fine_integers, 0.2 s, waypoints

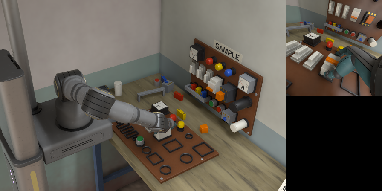R 399 -120 52, 0 49 -87, 100 1 0, 57, tips 14 8 104, 17 79 107, 4 78 105. Base. Camera -361 -1138 1081, 45 70 -56, 84 -54 0
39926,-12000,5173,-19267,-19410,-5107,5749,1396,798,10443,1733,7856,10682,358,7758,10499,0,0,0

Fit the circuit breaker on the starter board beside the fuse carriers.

39899,-11804,5755,-19336,-19312,-5025,5834,1407,723,10440,1733,7956,10682,358,7858,10499,-20,11,0
